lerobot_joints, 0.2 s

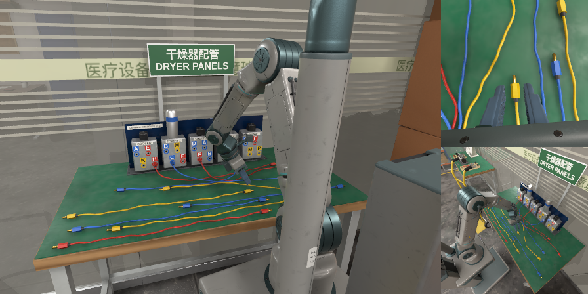R joints 8 23 14 118 -43 56 134, 477 -83 62, -7 -49 -87, -99 15 -1, 24. Torso joints 434. Camera -305 373 535, 85 -38 -36, -41 -91 1
{"j1.pos": 8.0, "j2.pos": 23.0, "j3.pos": 13.8, "j4.pos": 117.9, "j5.pos": -43.1, "j6.pos": 55.9, "j7.pos": 134.0, "grip.pos": 21, "t1.pos": 434.1}

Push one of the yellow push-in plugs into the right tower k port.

{"j1.pos": 7.8, "j2.pos": 23.6, "j3.pos": 13.6, "j4.pos": 118.1, "j5.pos": -43.5, "j6.pos": 55.4, "j7.pos": 134.6, "grip.pos": 21, "t1.pos": 434.0}
